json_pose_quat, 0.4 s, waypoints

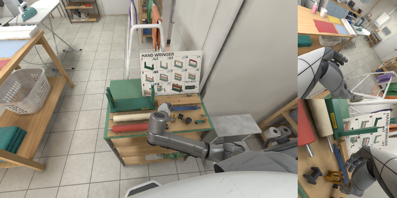R 477 -269 83, -4 -67 -74, 100 -5 0, 40, tips 14 22 134, 25 79 136, 7 79 136, -11 80 131. L 591 239 643, 61 -69 -39, -58 -72 37, 104, tips 9 10 133, 25 -112 135, 6 -113 135, -11 -113 131. Base. Head -17 52. Camera 127 -21 755, 59 -18 -79, -29 -96 0
{"right": {"position": [0.477, -0.269, 0.083], "rotation": [0.248, 0.675, 0.643, -0.264], "gripper": 0.040, "thumb": [0.014, 0.022, 0.134], "index": [0.025, 0.079, 0.136], "middle": [0.007, 0.079, 0.136], "ring": [-0.011, 0.080, 0.131]}, "left": {"position": [0.591, 0.239, 0.643], "rotation": [0.326, 0.814, -0.180, 0.445], "gripper": 0.104, "thumb": [0.009, 0.010, 0.133], "index": [0.025, -0.112, 0.135], "middle": [0.006, -0.113, 0.135], "ring": [-0.011, -0.113, 0.131]}, "base": [0.000, 0.000, 0.000], "head": [-0.299, 0.902]}

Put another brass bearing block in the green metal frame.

{"right": {"position": [0.476, -0.281, 0.053], "rotation": [0.248, 0.675, 0.643, -0.263], "thumb": [0.014, 0.023, 0.134], "index": [0.025, 0.078, 0.136], "middle": [0.007, 0.078, 0.136]}, "left": {"position": [0.591, 0.239, 0.644], "rotation": [0.325, 0.814, -0.180, 0.446]}}
